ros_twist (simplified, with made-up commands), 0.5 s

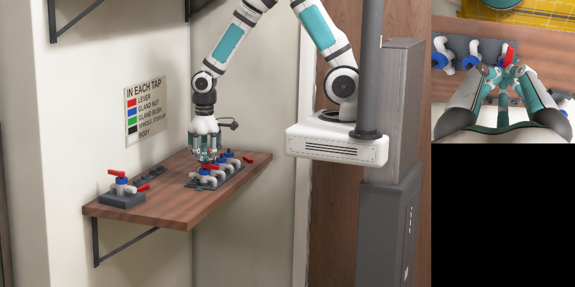R 472 114 91, 0 -1 -100, 68 73 0, 3, tips 0 -10 144, 8 -3 144, 4 7 143, -6 9 145, -8 -2 144. Base. Camera -485 1873 666, 45 -86 -25, -89 -46 0

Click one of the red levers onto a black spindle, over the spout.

twist: {linear: {x: 0.000, y: 0.002, z: 0.008}, angular: {x: 0.00, y: 0.00, z: 0.00}}
gripper: {position: 0.000}
thumb: {thumb_x: 0.000, thumb_y: -0.026, thumb_z: 0.016}
index: {index_x: 0.038, index_y: -0.012, index_z: 0.024}
middle: {middle_x: 0.016, middle_y: 0.028, middle_z: 0.024}
ring: {ring_x: -0.023, ring_y: 0.026, ring_z: 0.023}
little: {little_x: -0.036, little_y: -0.008, little_z: 0.024}
cmd_vel: {linear: {x: 0.000, y: 0.000}, angular: {z: 0.000}}
